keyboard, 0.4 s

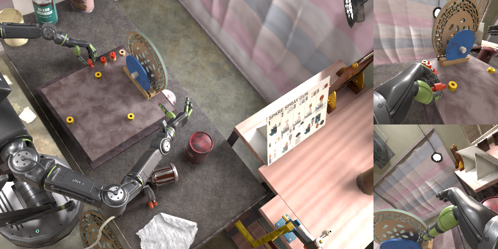R 180 1379 800, -22 24 95, 97 -9 24, 96, tips 15 -12 123, 21 106 124, 4 106 125, -13 107 122, -28 104 102. L -212 1536 1082, 45 71 -55, -85 14 -51, 19, tips 15 -31 124, 21 -64 125, 4 -66 125, -13 -62 122, -28 -62 109. Base. Camera 2452, 15 88 45, 99 -17 0

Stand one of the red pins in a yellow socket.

L> d4 r43 s5 i7 e3 j1 x15 thumb 0 4 1 index -1 -2 0 middle 0 -1 1 ring 0 2 0
